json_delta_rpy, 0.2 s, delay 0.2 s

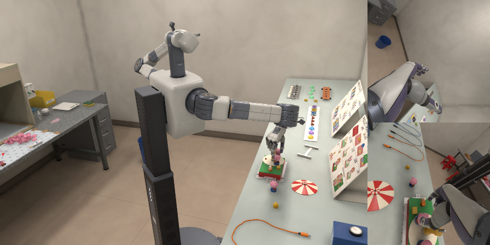R 475 -227 128, 1 -7 -100, -98 -19 1, 33, tips 15 14 124, 15 80 125, 6 43 74, -10 40 66, -21 39 59. L 376 446 661, 99 10 3, 8 -93 36, 96, tips 15 12 123, 21 -106 124, 4 -106 125, -13 -107 122, -28 -104 102. Base. Camera -532 -1302 990, 37 83 -42, 89 -44 -8

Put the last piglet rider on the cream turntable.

{"right": {"position": {"x": -13.3, "y": -15.4, "z": -3.3}, "rotation": {"roll": -3.6, "pitch": 0.3, "yaw": -12.8}, "grip": 0.35}}
